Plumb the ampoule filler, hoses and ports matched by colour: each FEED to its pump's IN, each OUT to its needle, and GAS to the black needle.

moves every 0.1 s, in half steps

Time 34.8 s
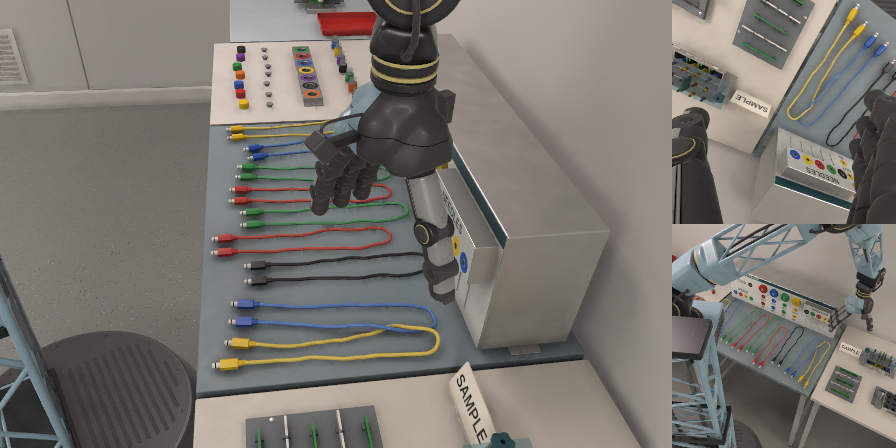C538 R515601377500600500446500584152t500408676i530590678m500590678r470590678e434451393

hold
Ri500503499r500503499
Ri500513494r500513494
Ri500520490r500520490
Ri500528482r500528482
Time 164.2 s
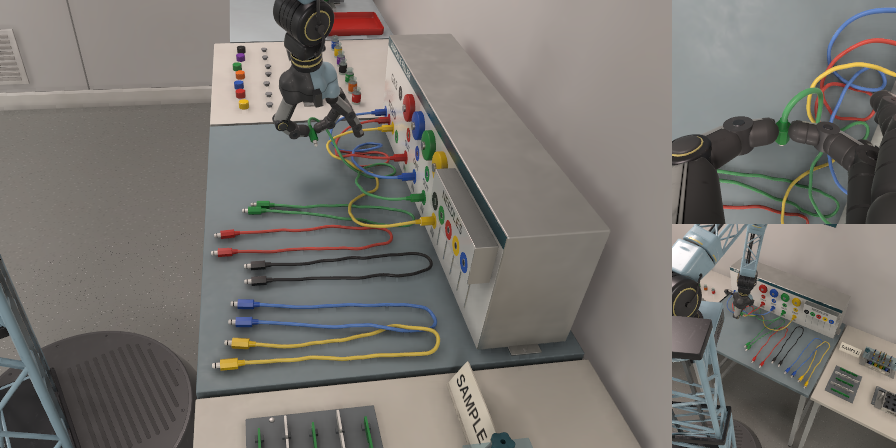C538 R491654528506596526591483539009t500482659i530595676m500514661r470594677e480474487

R528496519498424456500e476492608
R528496521496428456500e469498626
R528498521494432458500
R530502517490434459500
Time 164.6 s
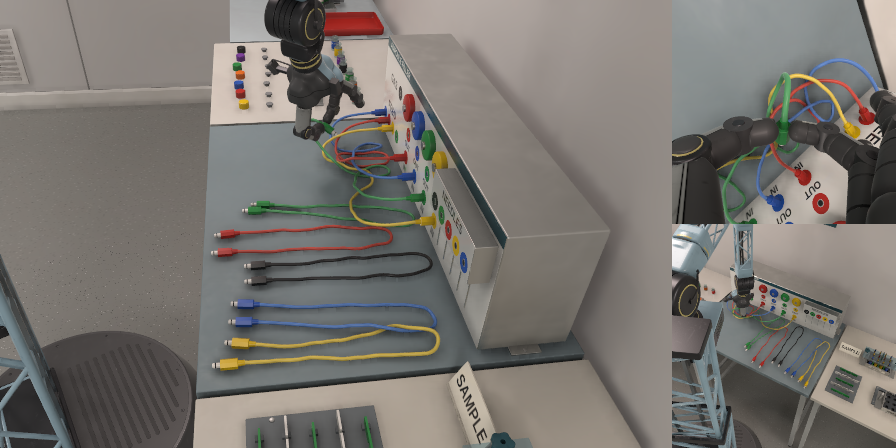C538 R497654533521592532547462580009t500482659i530595676m500514661r470594677e475474510

R532502516488436457500
R537508524485436454500
R546516528483436452500
R557532530487450462500
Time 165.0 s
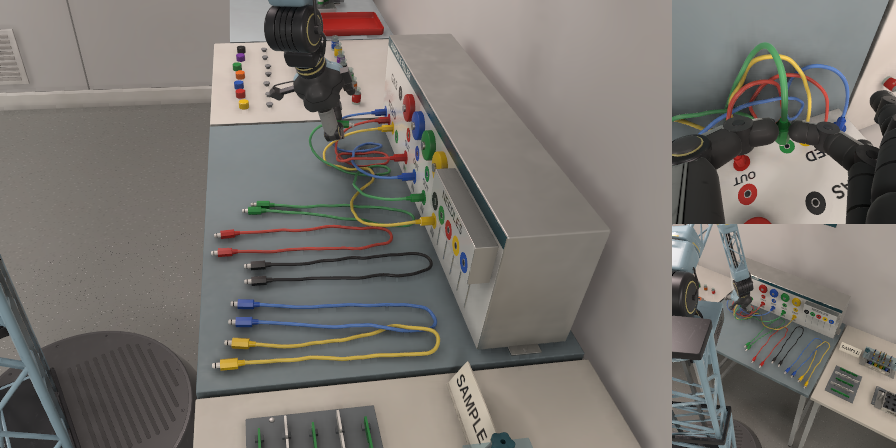C538 R505655538533587537489465593009t500482659i530595676m500514661r470594677e466483535

R565552531492478479500
R560560525
R540550517500502498500
R522530508
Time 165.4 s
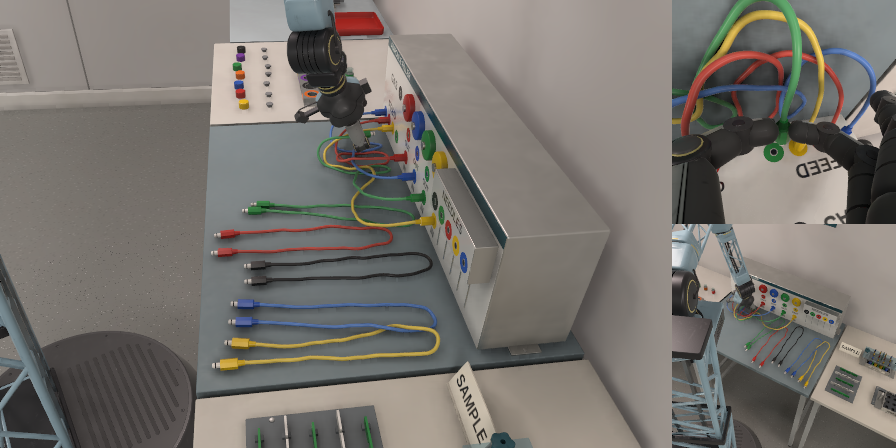C538 R517666544536585538475469592009t500482659i530595676m500514661r470594677e467497540

R508512500
Rt500523483i500499500m500464471
Rt500520486i500495502m500467476r500496501
Rt500517489i500492503m500472481r500494502
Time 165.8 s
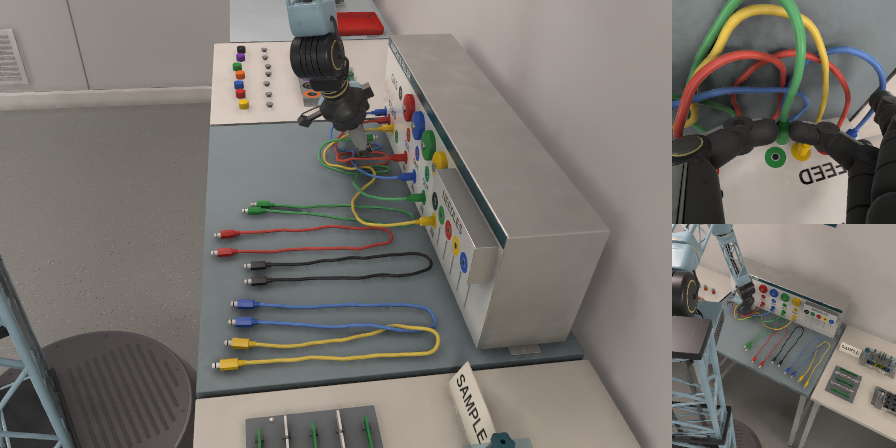C538 R518668544537585538476469592009t500482659i530594677m500514661r470593677e467498540

R512502500t500514491i500492503m500477485r500494502
R533502502500500498500t500512493i500498501m500479488r500498501
R545502502i500503499r500502499
R539502503i500505498r500504498
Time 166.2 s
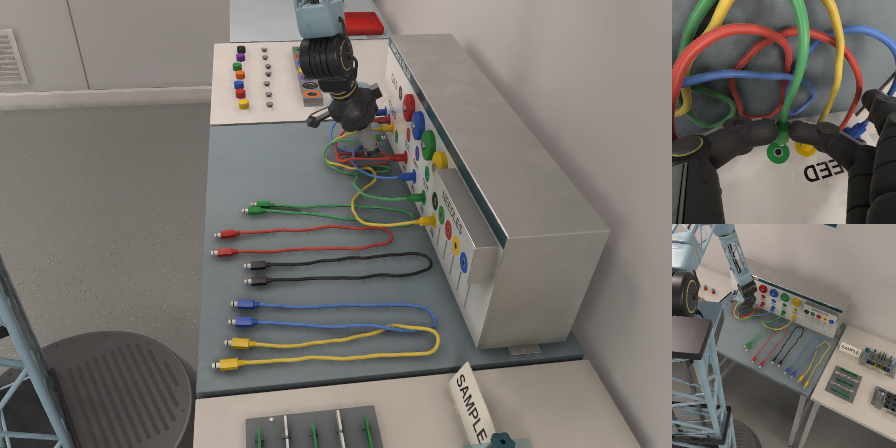C538 R524668544537585538476470592009t500482659i530589679m500514661r470589679e469500537

R531498504
R521498502i500503498r500503499
R514498501
R511500502
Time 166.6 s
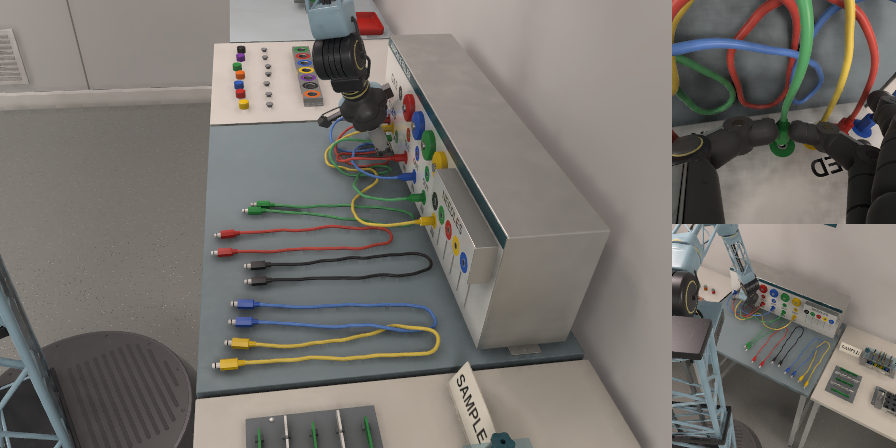C538 R529668545537585538476470592009t500482659i530593677m500514661r470593677e470500535

R511498504
R515498503502502498500t500514492i500501500m500477486r500501500
R517498503t500516490m500474483
R519498503500500500500t500518488i500501500m500470479
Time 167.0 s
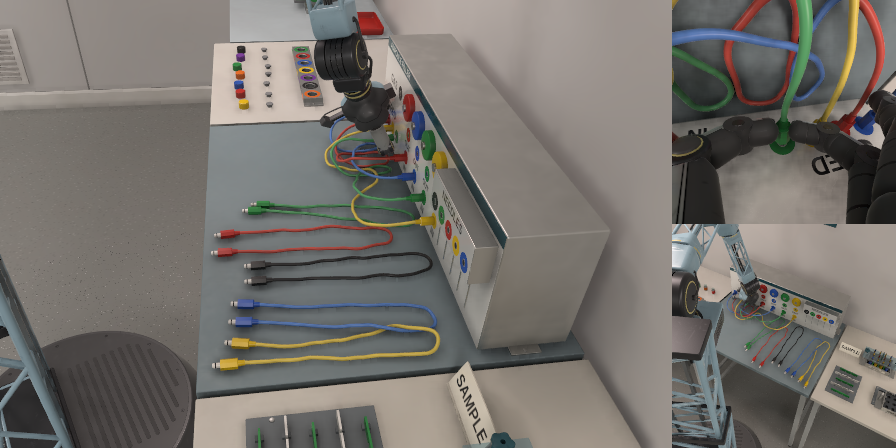C538 R530668545538584538476469592009t500482658i530594676m500514661r470594677e471500535

R521498502t500521486m500467476
Rt500523485m500464473
Rt500525482m500462469
hold
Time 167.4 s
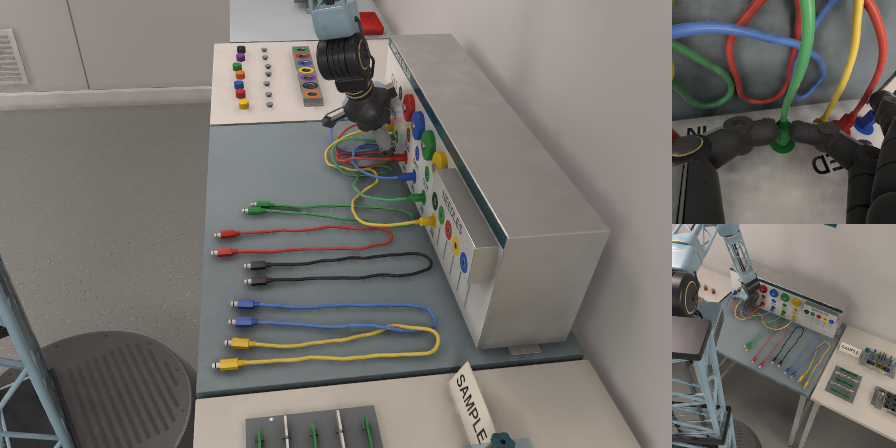C538 R531668545537584538474470592009t500483658i530595676m500515661r470595677e471500534

Rt500524483
R515498503t500513492m500478487
R509498502t500499500m500499500
R504500501m500500501
R502500502t500499500m500501500
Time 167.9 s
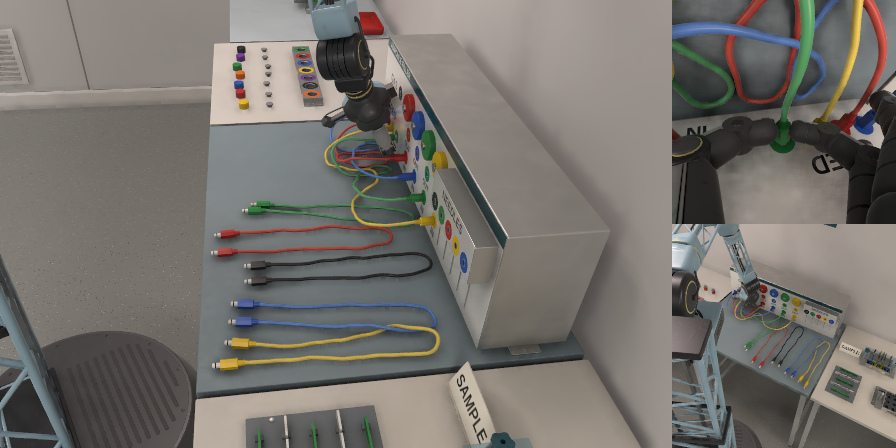C538 R531668545538584538475470592011t500481658i530595676m500515662r470594677e471500534

R496500501t500499500
R486500499t500499500m500501500
R480502500t500497499m500502499
R483504507500498500500t500497500
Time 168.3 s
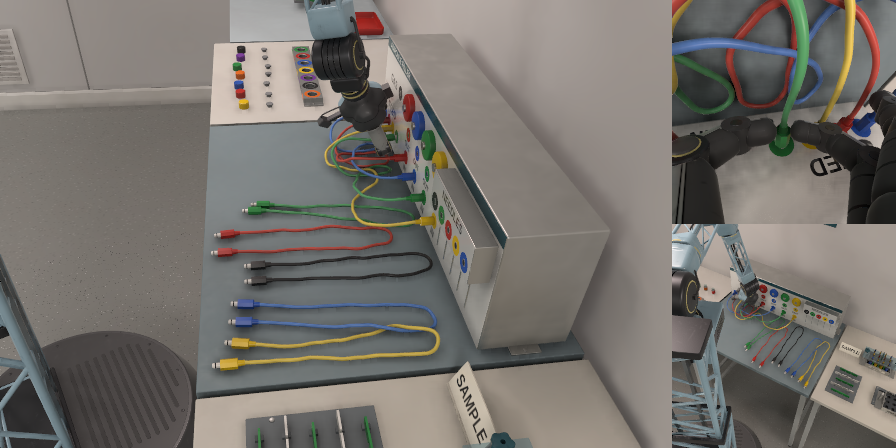C538 R528668545538584538476469592013t500480658i530595676m500517662r470594677e470500536

R489504508500496500500t500499500i500514493r500514493
Rt500501500i500520489r500517491
Ri500520488r500517490
R500500500i500513491r500512492
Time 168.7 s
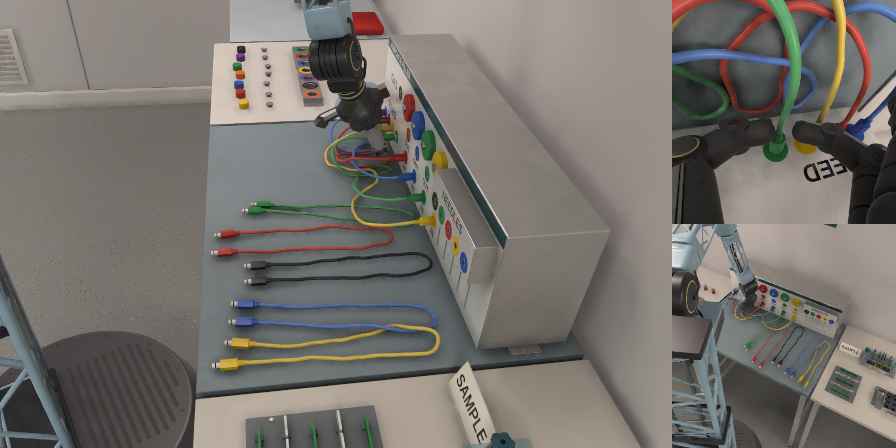C538 R527669546537584539474470592015t500479658i530612667m500518661r470610669e470500536

Rr500508494
Rt500504500i500509492m500496499r500512490
R504500497t500505500m500494499
hold
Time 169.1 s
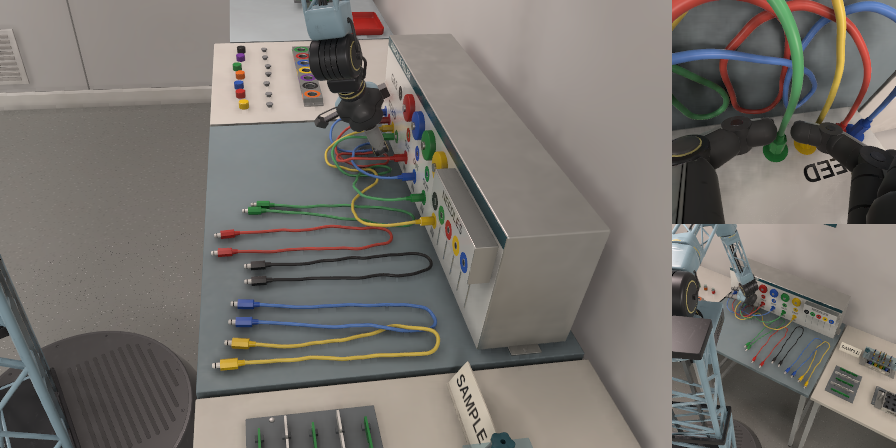C538 R527669546537584539474469592010t500482658i530622659m500515660r470622659e470501536

R504500497t500504500m500495500
R506500501t500504500m500495500
R509500504t500500499m500498499
R514498508t500502498i500499502m500494497r500496503
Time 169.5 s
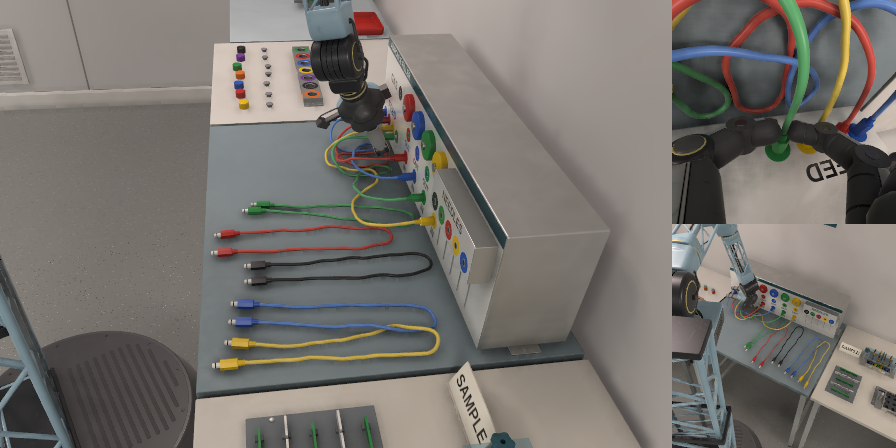C538 R528669546537585539474470592005t500485658i530624657m500513661r470625657e470501536

R520496508t500504497i500496504m500491495r500493506
R526494509t500505498i500493506r500493506
R530494511502498500500i500493506r500492506
R533494512i500492506r500492506
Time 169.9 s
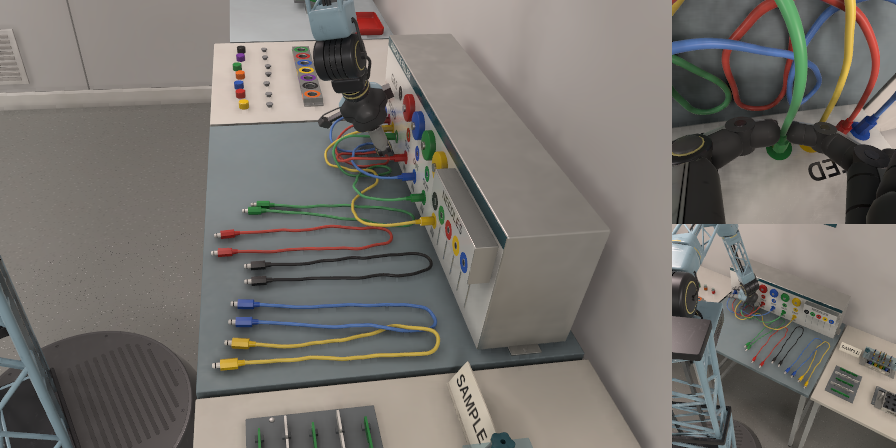C538 R529669546537585538474470592003t500485656i530619662m500511659r470617663e471501534

R535494514i500492506r500492506
R527494513i500492506r500492505
R512496510i500492505r500492505
R503498507i500492505r500492505
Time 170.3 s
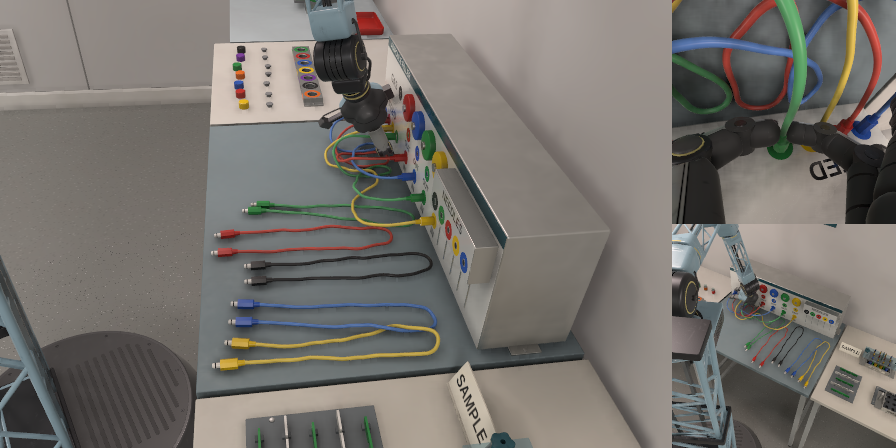C538 R529669545537584539475469592003t500485656i530610668m500511659r470607670e471501535

R499500506i500492505r500492505
R499500504i500492505r500492504
hold
R501500504
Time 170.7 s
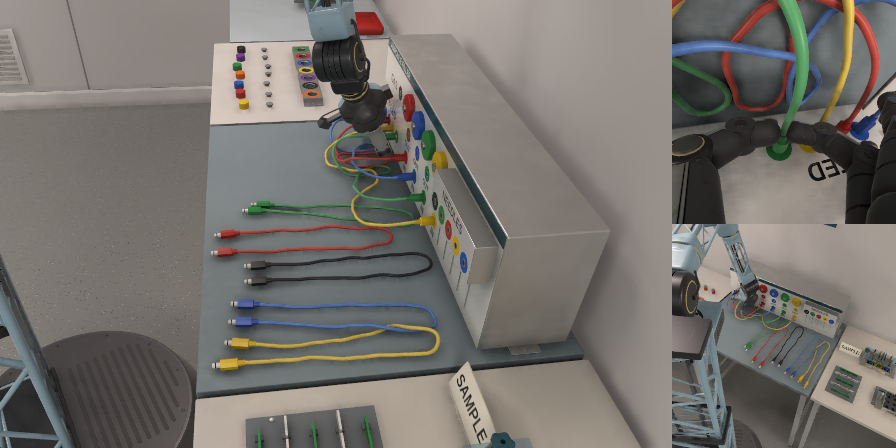C538 R529669546537584539474469592003t500485657i530601674m500511660r470598675e471501535

Rr500497501
hold
Rt500504499i500502498m500493497r500501500
R500500502t500501499i500512493m500498498r500514493
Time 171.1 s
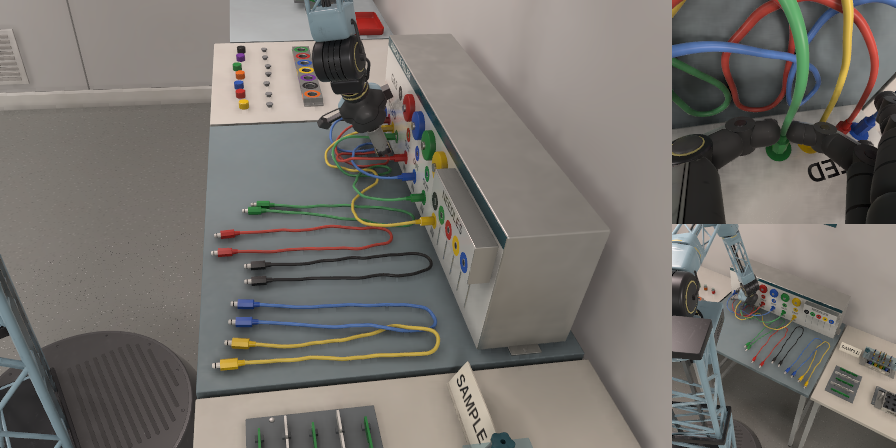C538 R529669546537584539474469592003t500485657i530599675m500511660r470596676e471501535

Rt500497500i500520487m500504500r500517491
Rt500496500i500521485m500506500r500519488
R498500500t500496501i500515488m500506500r500515489
R496500499t500497501r500512491
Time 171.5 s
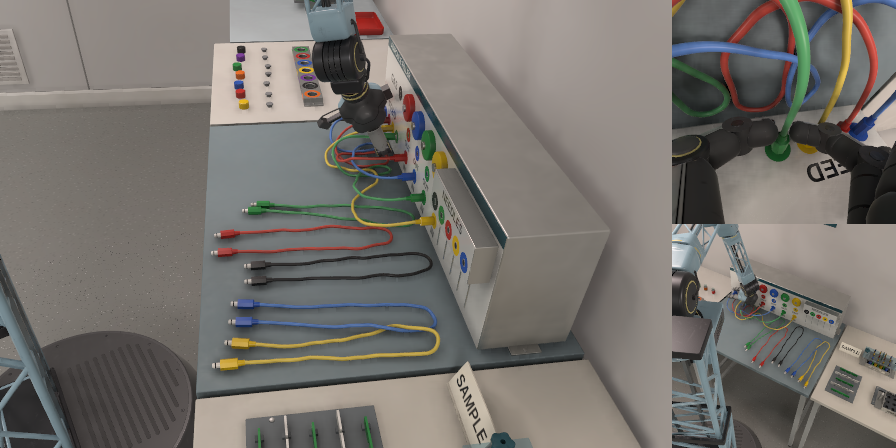C538 R528669546537584539474469591012t500481657i530621660m500516660r470616664e471501535

R494498499m500501500r500509493
R494498501
R494498503
Rt500501500
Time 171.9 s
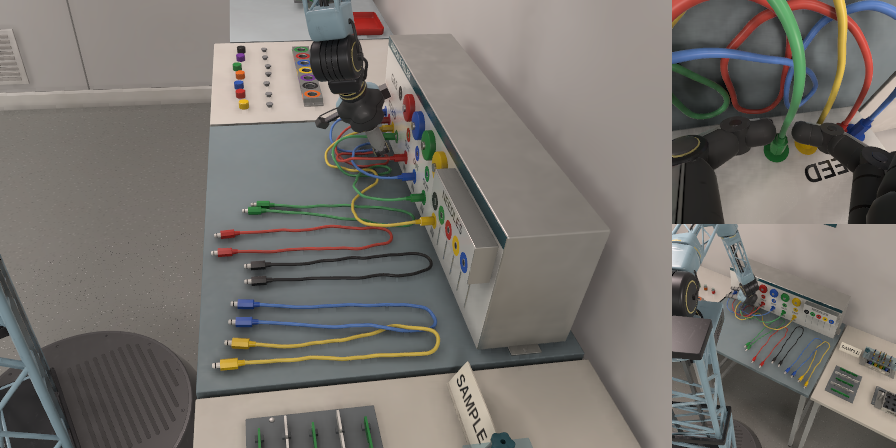C538 R527669546537584539474469591014t500480658i530624657m500518660r470623658e470501536

Rr500502498
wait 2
R502496500t500503500m500497500r500502498
R504494499t500505500m500495500
R504496497
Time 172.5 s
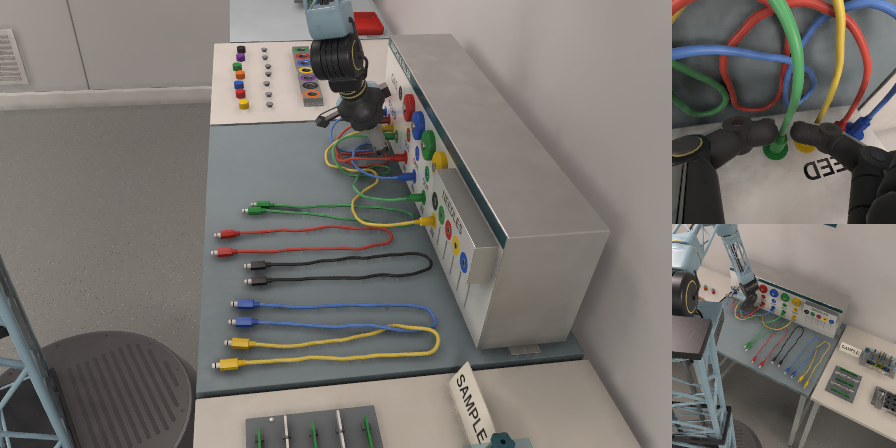C538 R528668546537584539474469591009t500483658i530624657m500515660r470623659e470500535

R504500499t500504500m500495500
R504504501t500504500m500495500
R505508503t500501500m500500501
R509506504t500502498i500499501m500496498r500501499
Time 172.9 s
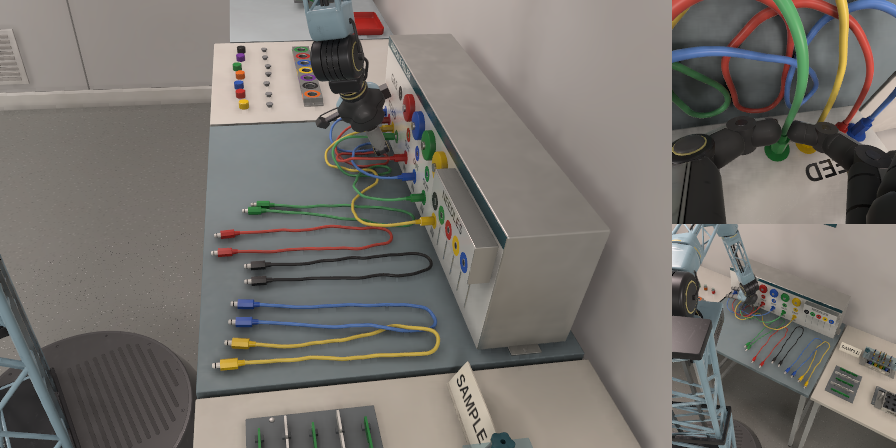C538 R528669546537584539474469591005t500485659i530624657m500513661r470622659e470501535

R511500504t500505497i500493506m500491495r500498502
R515496505t500507496m500487493r500494505
R522496506i500492506r500491507
R530494509i500492506r500491507
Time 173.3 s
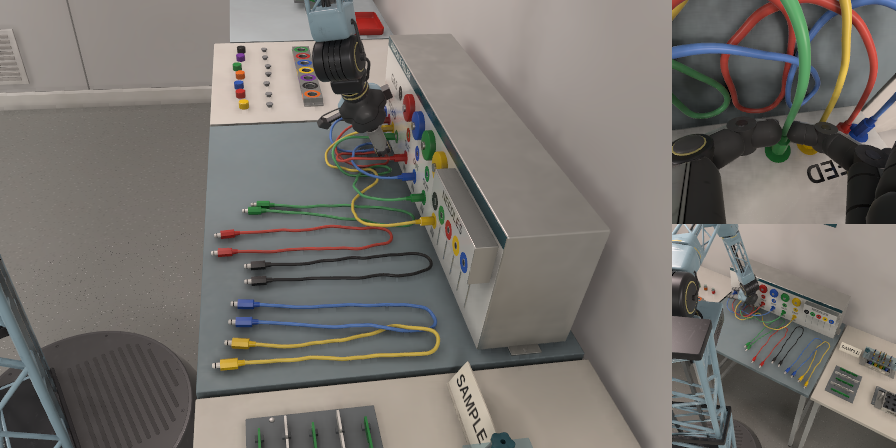C538 R529670546537585539474469592003t500486657i530618663m500512659r470616665e471501535

R539492511i500492506r500494504
R539492513i500492505r500497502
Ri500492505
R518492507i500492505r500496502
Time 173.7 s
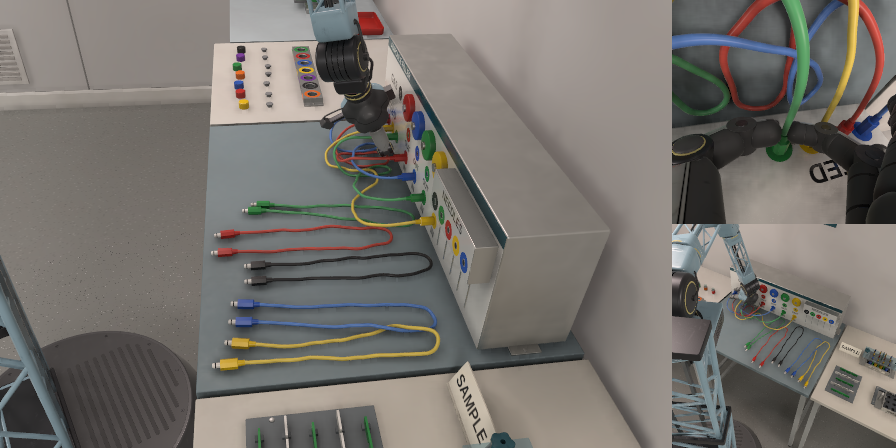C538 R530670546537585538475469592003t500486656i530608670m500512659r470609669e471502534

R503496504i500492505
R496498503i500492504r500496502
R494500501r500495503
R494500501i500496502r500494503
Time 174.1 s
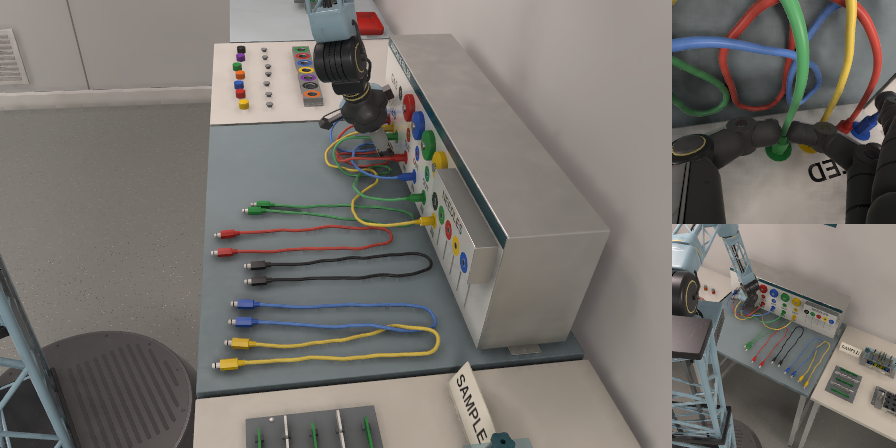C538 R529670546537584539474469591003t500485657i530598675m500512660r470604672e471501535

Rt500506497i500496502m500490495
R496500499m500489494
Rt500507497r500497501
R500500500r500497501
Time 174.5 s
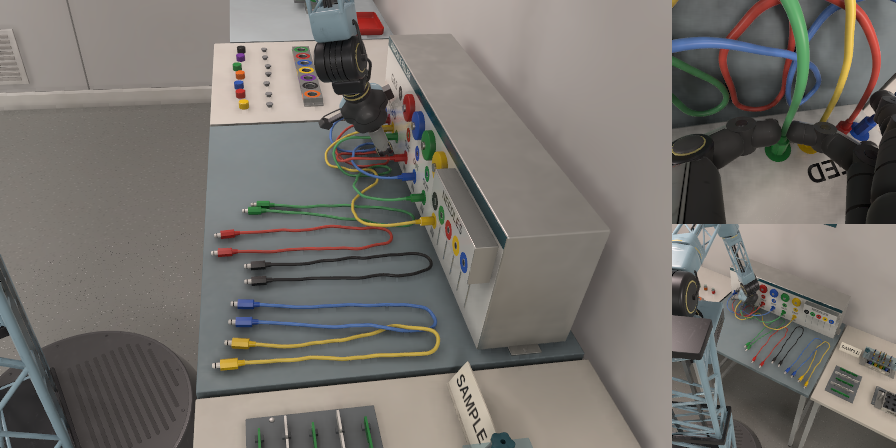C538 R529670546537584539474469591003t500485657i530595676m500512660r470598675e471501535

Rr500497501
hold
hold
R500500500
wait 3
Rr500499500
R498500500t500505497i500503498m500491495r500503499
R496500499t500498499i500515491m500500498r500514492
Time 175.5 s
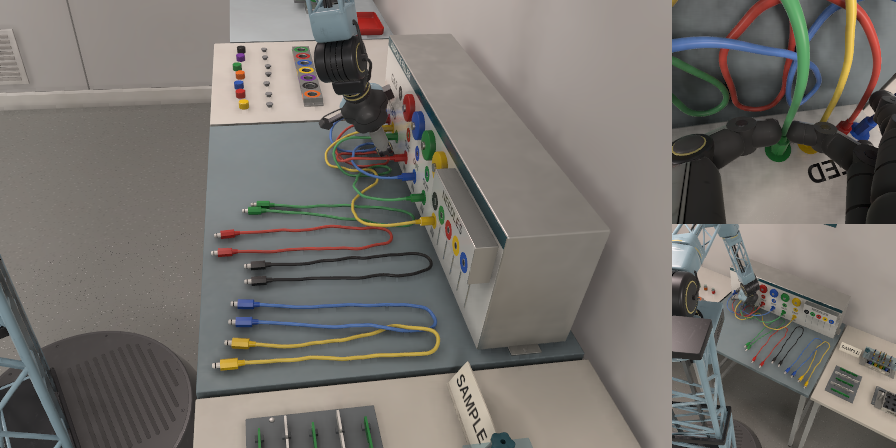C538 R529670546537584539474469591003t500486657i530595676m500512660r470595676e471501534

Rt500491500i500523486m500509500r500520489
R496500499t500489500i500521487m500511500r500521487
Rt500490501i500514490m500511501r500518487
Rt500495501i500510492m500506501r500511491
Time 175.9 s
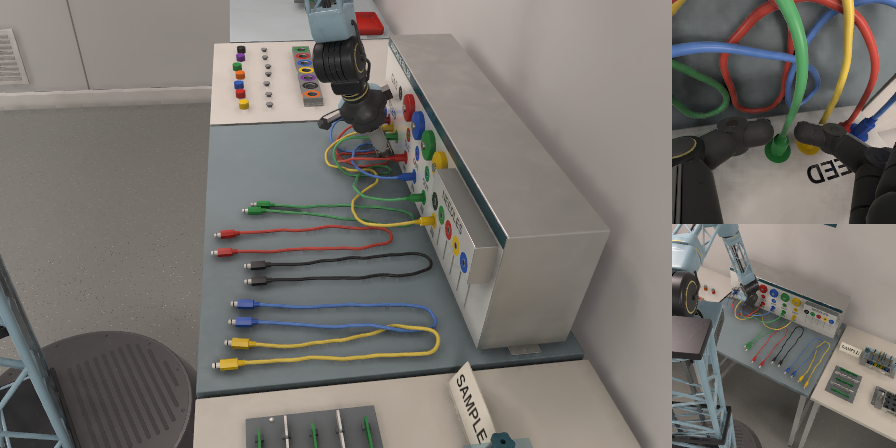C538 R529670546537584539474469591022t500477657i530618662m500521660r470618662e471501535

Rt500497500m500502500
hold
hold
Rt500498501
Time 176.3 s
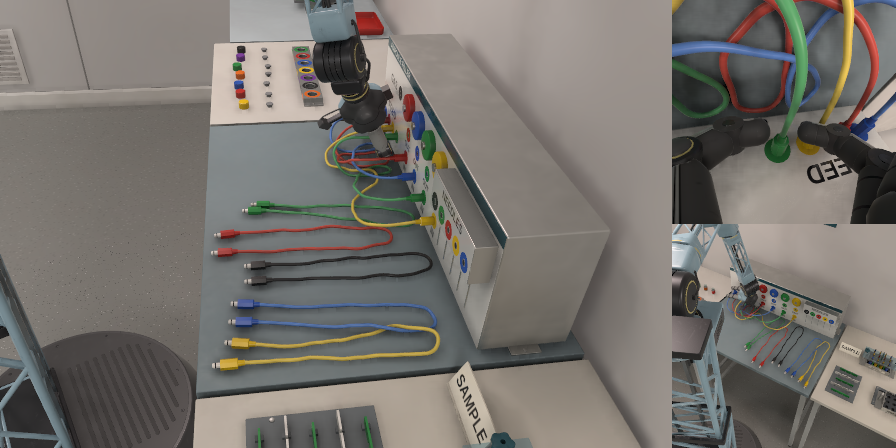C538 R529670546537584539474469591026t500474657i530624657m500523660r470624657e471501535

R495490495
R486474488
R464460480t500500501
R434454474t500501500
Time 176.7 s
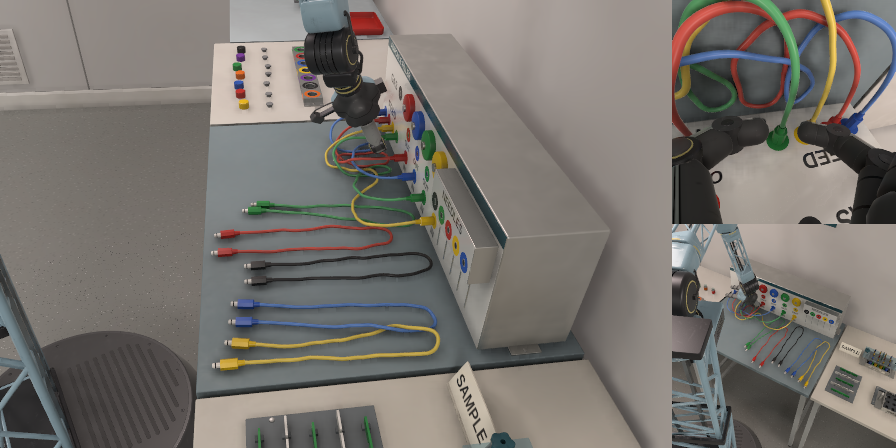C538 R523663543537584539474469591027t500473658i530624657m500523660r470624657e469496535

R409454472
R389462472
R379470472501508506500
R382474469505518515500
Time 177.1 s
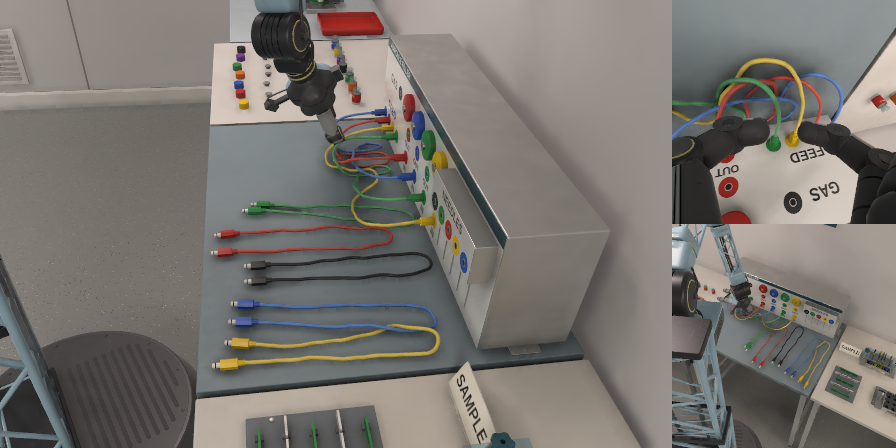C538 R499655537536585538479468592026t500474658i530624657m500523660r470624657e463486541

R398482466509536529500
R420492462514554542500
R440498460513564548500
R454502460511564547500
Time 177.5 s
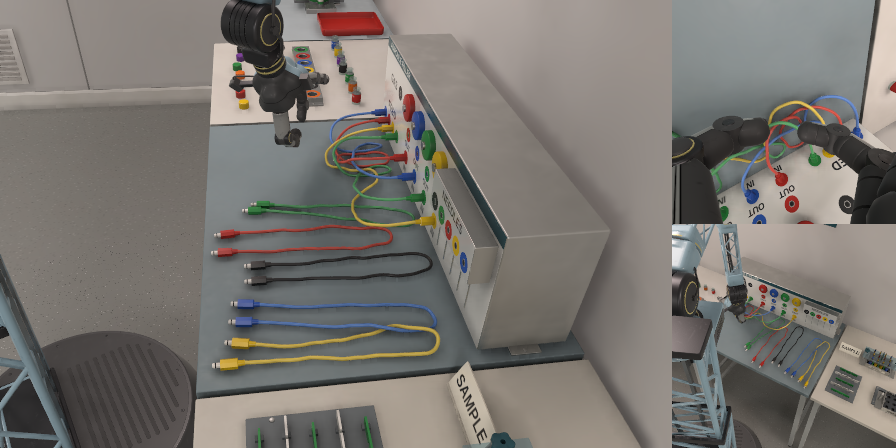C538 R482653528525591534527460588026t500474658i530625657m500523660r470624657e468477527

R463504464508564545500
R469506463506564544500
R475506462503562540500
R476508460501566540500
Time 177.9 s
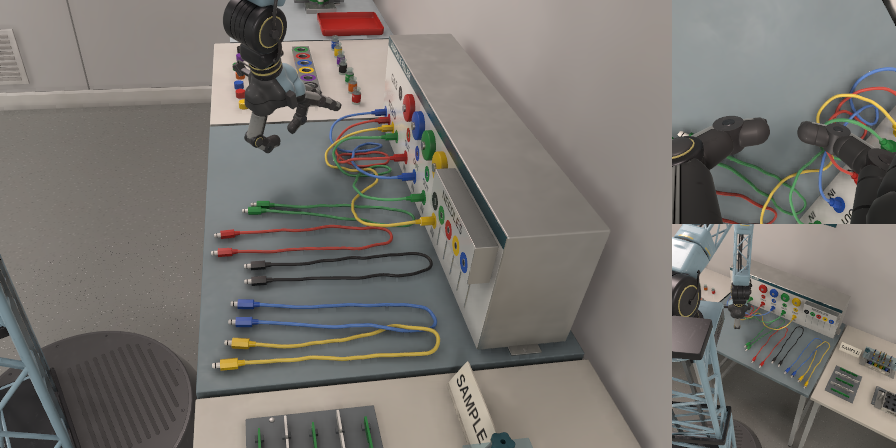C538 R475655520512595528575473561026t500474658i530625657m500523660r470624657e477474504

R476510458498574545500
R475510454494578546500
R477510453492578542500
R475510456487580541500
